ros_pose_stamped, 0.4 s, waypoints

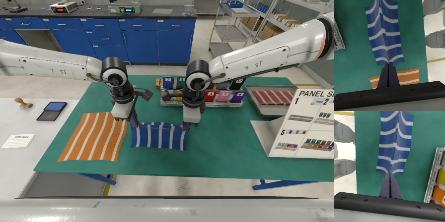R 397 -78 99, 0 0 -100, 100 -9 0, 2. L 417 138 97, 0 0 -100, -100 9 0, 2. Base. Head 0 52. Camera 145 0 537, 62 0 -79, 0 -100 0
right_pose: {position: {x: 0.3969, y: -0.0781, z: 0.0987}, orientation: {x: -0.738, y: -0.674, z: 0.000, w: 0.003}}
right_gripper: {position: 0.0022}
left_pose: {position: {x: 0.4171, y: 0.1382, z: 0.0970}, orientation: {x: -0.674, y: 0.739, z: 0.000, w: 0.002}}
left_gripper: {position: 0.0022}
base: {forward: 0.0000, left: 0.0000, turn_left: 0.000}
head: {pan: 0.000, tilt: 0.908}

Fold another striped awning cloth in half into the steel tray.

right_pose: {position: {x: 0.3968, y: -0.0780, z: 0.1320}, orientation: {x: -0.739, y: -0.674, z: 0.001, w: 0.003}}
right_gripper: {position: 0.0006}
left_pose: {position: {x: 0.4170, y: 0.1383, z: 0.1293}, orientation: {x: -0.674, y: 0.739, z: 0.000, w: 0.002}}
left_gripper: {position: 0.0011}
